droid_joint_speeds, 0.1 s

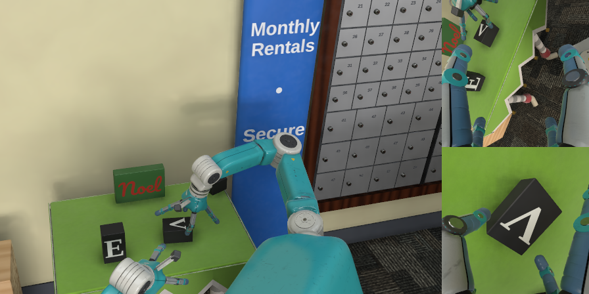R joints 109 85 -66 125 -87 84 -59, 508 -263 663, 29 4 -96, 57 -81 14, 83, tips 0 -48 123, 97 0 108, 0 48 123, -96 0 108. L joints 88 54 -15 137 -84 85 -66, 394 74 771, 19 -72 -67, -97 -25 0, 126, tips 0 73 123, 73 0 123, 0 -73 123, -73 0 123. Torso joints 47. Camera -173 897 1769, 38 -76 -53, -88 -47 4

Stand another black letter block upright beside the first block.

[-0.19, -0.07, -0.08, 0.02, -0.24, -0.16, 0.06, 0.34, 0.000, 0.000, 0.000, 0.000, 0.000, 0.000, 0.000, 0.000, 0.000, 0.000, 0.000, 0.000, 0.00, 0.00, 0.00, 0.00, 0.00, 0.00, 0.00, 0.00, 0.000, 0.000, 0.000, 0.000, 0.000, 0.000, 0.000, 0.000, 0.000, 0.000, 0.000, 0.000, 0.000]
